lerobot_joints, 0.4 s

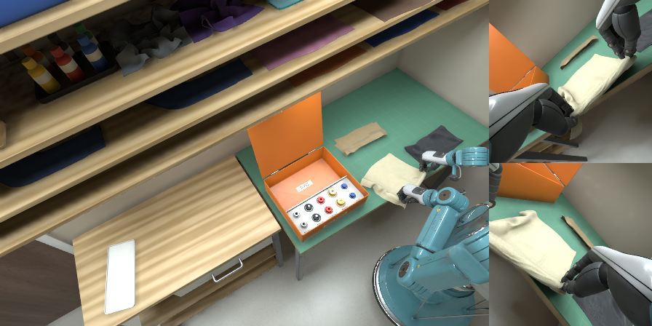R joints 17 31 -53 119 0 -75 51, 381 -115 50, 0 -1 -100, 99 16 0, 0, tips 14 42 124, 21 52 126, 4 42 123. L joints 8 16 -60 121 -25 -95 66, 308 55 58, 0 0 -100, -99 -16 0, 0, tips 16 -47 121, 19 -56 125, 5 -50 123. Torso joints 367. Base. Camera 115 719 1178, 54 -14 -83, -47 -87 -16
{"right_j1.pos": 17.1, "right_j2.pos": 31.4, "right_j3.pos": -53.1, "right_j4.pos": 118.5, "right_j5.pos": 0.1, "right_j6.pos": -74.9, "right_j7.pos": 51.2, "right_grip.pos": 0, "right_thumb_x.pos": 14.2, "right_thumb_y.pos": 42.4, "right_thumb_z.pos": 124.2, "right_index_x.pos": 21.2, "right_index_y.pos": 52.1, "right_index_z.pos": 126.2, "right_middle_x.pos": 3.6, "right_middle_y.pos": 42.5, "right_middle_z.pos": 123.3, "left_j1.pos": 7.7, "left_j2.pos": 15.6, "left_j3.pos": -60.2, "left_j4.pos": 121.1, "left_j5.pos": -24.5, "left_j6.pos": -95.3, "left_j7.pos": 65.8, "left_grip.pos": 0, "left_thumb_x.pos": 15.6, "left_thumb_y.pos": -47.2, "left_thumb_z.pos": 121.2, "left_index_x.pos": 19.0, "left_index_y.pos": -56.4, "left_index_z.pos": 125.3, "left_middle_x.pos": 4.5, "left_middle_y.pos": -50.3, "left_middle_z.pos": 123.0, "t1.pos": 367.1, "forward.pos": 0.0, "left.pos": 0.0, "turn_left.pos": 0.0}

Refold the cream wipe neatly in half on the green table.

{"right_j1.pos": 17.9, "right_j2.pos": 31.3, "right_j3.pos": -52.5, "right_j4.pos": 119.4, "right_j5.pos": 1.2, "right_j6.pos": -76.3, "right_j7.pos": 50.6, "right_grip.pos": 0, "right_thumb_x.pos": 18.4, "right_thumb_y.pos": 66.7, "right_thumb_z.pos": 113.1, "right_index_x.pos": 19.2, "right_index_y.pos": 32.7, "right_index_z.pos": 117.8, "right_middle_x.pos": 4.9, "right_middle_y.pos": 38.7, "right_middle_z.pos": 120.1, "left_j1.pos": 9.1, "left_j2.pos": 14.4, "left_j3.pos": -58.9, "left_j4.pos": 123.2, "left_j5.pos": -23.6, "left_j6.pos": -98.6, "left_j7.pos": 63.7, "left_grip.pos": 0, "left_thumb_x.pos": 17.2, "left_thumb_y.pos": -60.5, "left_thumb_z.pos": 115.0, "left_index_x.pos": 19.8, "left_index_y.pos": -40.9, "left_index_z.pos": 119.2, "left_middle_x.pos": 4.2, "left_middle_y.pos": -47.6, "left_middle_z.pos": 121.5, "t1.pos": 367.1, "forward.pos": 0.0, "left.pos": -0.2, "turn_left.pos": 0.0}
